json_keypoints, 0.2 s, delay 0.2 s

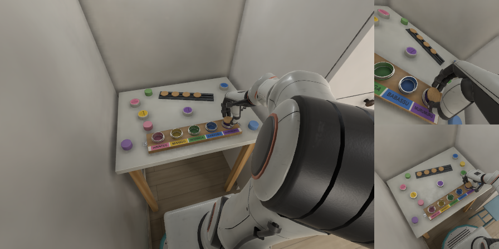R 485 -198 66, 0 0 -100, 100 -5 -1, 40, tips 21 36 176, 33 98 178, 9 96 178, -15 61 79, -31 59 72. Camera 17 136 622, 65 -17 -74, -25 -97 0
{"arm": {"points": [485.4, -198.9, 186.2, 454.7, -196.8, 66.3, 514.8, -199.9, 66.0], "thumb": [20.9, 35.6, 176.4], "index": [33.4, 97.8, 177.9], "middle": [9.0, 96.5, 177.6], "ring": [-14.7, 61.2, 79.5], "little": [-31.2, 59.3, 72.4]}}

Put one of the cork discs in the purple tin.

{"arm": {"points": [486.0, -201.4, 177.4, 462.8, -199.7, 57.5, 507.9, -202.0, 57.3], "thumb": [21.4, 39.6, 175.9], "index": [33.4, 95.3, 177.4], "middle": [9.0, 95.0, 177.1], "ring": [-14.6, 61.0, 79.5], "little": [-30.0, 58.4, 73.1]}}
